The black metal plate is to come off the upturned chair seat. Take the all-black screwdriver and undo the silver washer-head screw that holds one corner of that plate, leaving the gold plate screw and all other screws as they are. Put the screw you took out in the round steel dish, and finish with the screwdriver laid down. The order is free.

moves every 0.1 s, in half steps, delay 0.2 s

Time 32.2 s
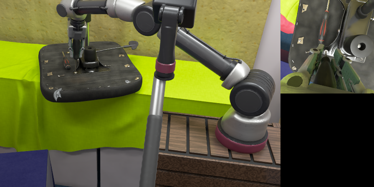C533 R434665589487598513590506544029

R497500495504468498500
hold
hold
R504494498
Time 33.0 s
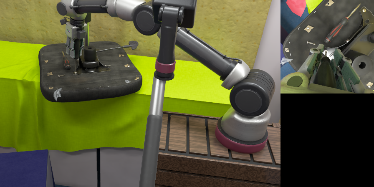C533 R433664589485598513579504561029

R520496503490622507500
R520496499489624508500
R520498494489624508500
R519498490489622508500
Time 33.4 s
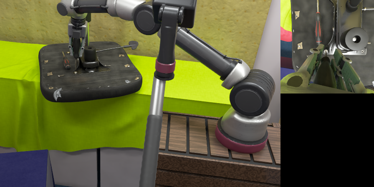C533 R437664590491599514597512480029

R518498486489622508500
R514498484489622508500
R511498483489622508500
R506498481489622508500
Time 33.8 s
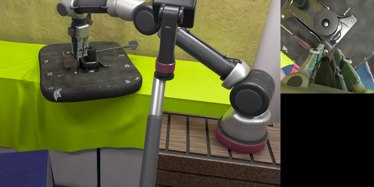C533 R440664588497599511545511411029

R503496480489624510500
R500496479487624509500
R496494480487622509500
R491496482487622509500
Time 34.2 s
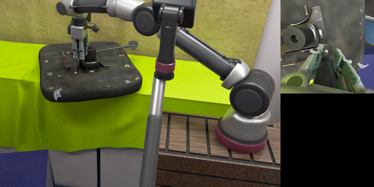C533 R440665584497600505459503409029

R490496485489622510500
R487496489489622510500
R485494492489622508500
R482494496487624509500
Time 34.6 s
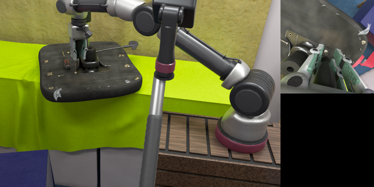C533 R438665581493600500404493473029

R484494499489624510500
R487492505489622510500
R488492507489622510500
R490492512489622510500
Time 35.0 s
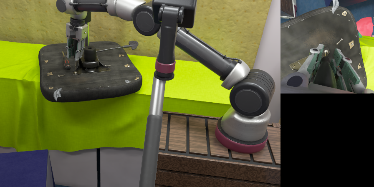C533 R434664582487599501419489558029

R491492514489622508500
R495494516489622508500
R499498514489616510500
R502502508495574507500
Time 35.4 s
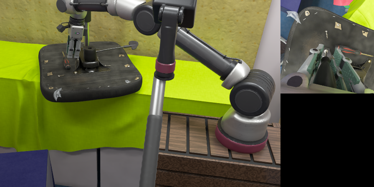C533 R432664585483598506494493600029

R501506502499520503500
R500506491504456495500
R502502483510408493500
R506502481511382492500
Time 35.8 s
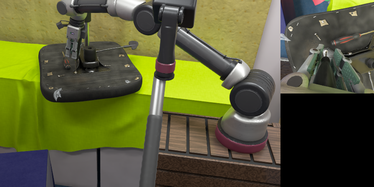C533 R432665586483598507514495599029

R510502481511376492500
R514504484511374490500
R517504484511374490500
R518504491511376490500
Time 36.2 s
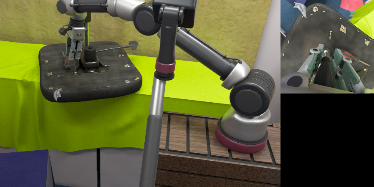C533 R433665582485599502434488575029

R519502492511376492500
R521502498511376492500
R521502500513376491500
R519502506512374489500
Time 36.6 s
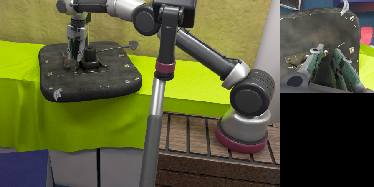C533 R437666581490600500401490496029

R516502509512374489500
R513502511512376489500
R511500512513376491500
R507500514513376491500
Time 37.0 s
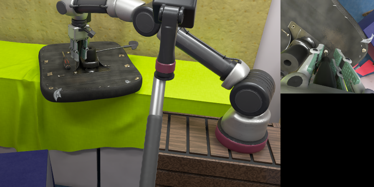C533 R440666583496600503440500420029

R504500516513376491500
R499500516512376489500
R494500514512374489500
R491498514513374491500
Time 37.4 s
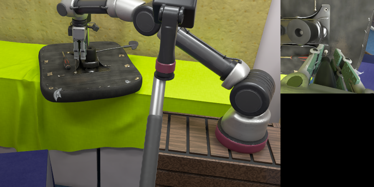C533 R440666587497600509523510403029

R489498510513376491500
R486498507513376491500
R484500504513376491500
R484500499513376491500
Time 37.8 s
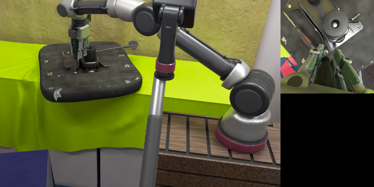C533 R438665590493599514590512458029

R484500495513376491500
R484500491513374491500
R487500489511382492500
R494500492507424496500
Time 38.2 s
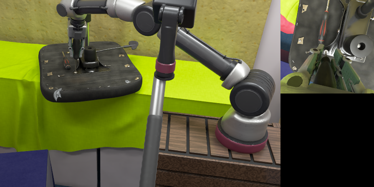C533 R434665589487598514590506544029

hold
hold
R501502497502498499500
hold
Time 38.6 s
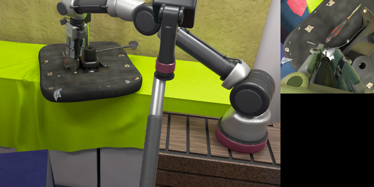C533 R433665588484598511571503570029

hold
R501492497
R504486498501506502500
R508486503496548505500
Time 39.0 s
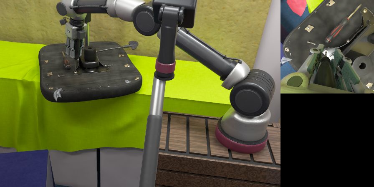C533 R433664588485598512571502571029

R514490506490594507500
R519498506489616508500
R520496503489620508500
R520496499489622508500
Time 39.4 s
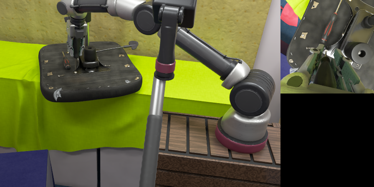C533 R435663590488598514597509523029

R520498494489624508500
R519498490489624508500
R518498486489622508500
R514498484489622508500
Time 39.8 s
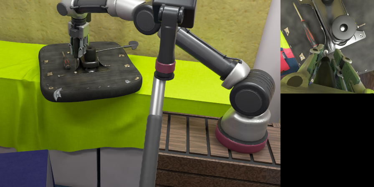C533 R439664589494599513579513439029

R510498481489622508500
R508496480489622508500
R503496480487622509500
R499498480487624509500
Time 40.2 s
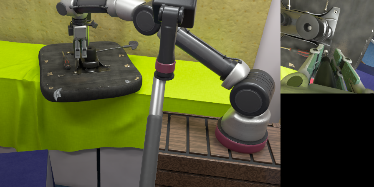C533 R441664586498600508503508400029

R497498481489624508500
R492496481489622510500
R490494485489622510500
R485492490488622511500
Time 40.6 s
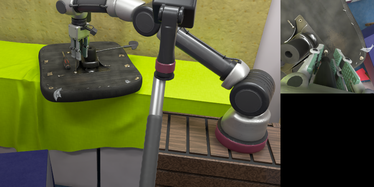C533 R440665582496600502424498435029

R485494492487622509500
R484494495489622508500
R484494499489624508500
R484494504489624510500
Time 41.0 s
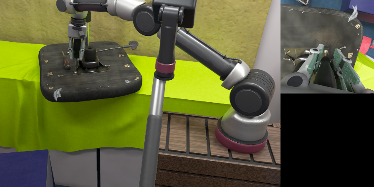C533 R436664581490599499402490517029

R487494509489622510500
R489492510489622510500
R493492513489622510500
R496492514489622510500
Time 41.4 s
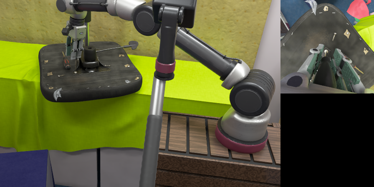C533 R433664583484599503452490587029

R499496514489614508500
R500502509494574506500
R501510502498522501500
R503506492505456497500
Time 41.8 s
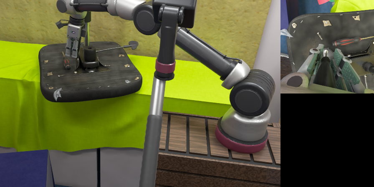C533 R432664586483598508524496597029

R502502483510406493500
R506502481511382492500
R510502481511376492500
R514502484511376492500
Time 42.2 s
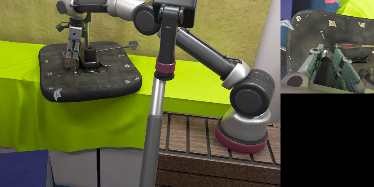C533 R432665584483598505473491596029

R515502485511376490500
R517502489511376490500
R519502492511374490500
R521502498511374492500
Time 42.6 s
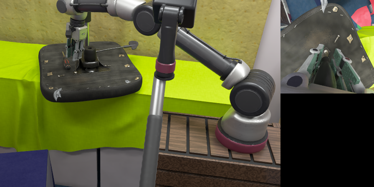C533 R435665581488599500409489539029

R521502500511376492500
R519502506513376491500
R515502508512376489500
R513500511512376489500
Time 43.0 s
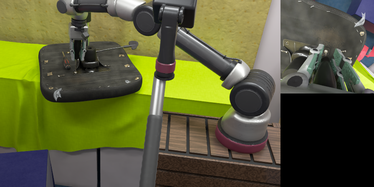C533 R439666582494600501412495453029

R512500514513374491500
R508500516513374491500
R504500516513376491500
R497498515512376489500
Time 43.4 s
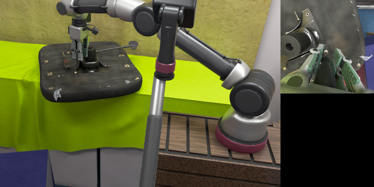C533 R441665585497600506480505402029

R494498514513376491500
R490498512513376491500
R489498510513376491500
R486498507513374491500
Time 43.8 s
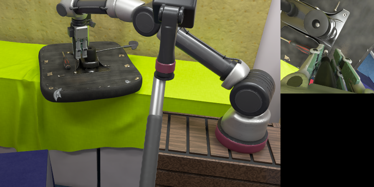C533 R439665589495599512563512423029

R484498504513374491500
R484498499513376491500
R484498495513376491500
R484500491511376492500
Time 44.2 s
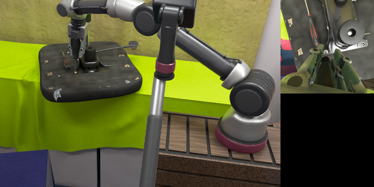C533 R436665590490598514599510501029

R487500489511384492500
R493500490509424495500
R497500495504468498500
hold
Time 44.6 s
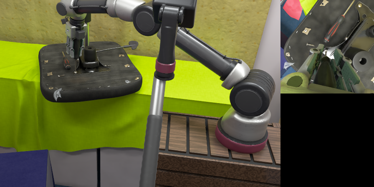C533 R433664588485598512572502569029

hold
R504492498
R504486498499506503500
R510486502496548505500
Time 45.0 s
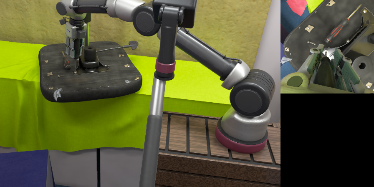C533 R433664588485598512571502571029

R514490506492594506500
R517496507489618508500
R519498501489622508500
R520498499489622508500
